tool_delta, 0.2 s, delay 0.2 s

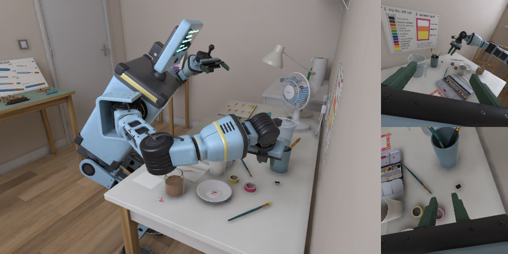R 266 454 752, 27 82 50, 88 0 -48, 30. L 143 231 1323, 33 19 -92, -94 6 -33, 110. Base. Camera 573, 0 39 92, 100 1 0

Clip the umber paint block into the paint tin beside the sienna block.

R495525528508500489500 B500500500
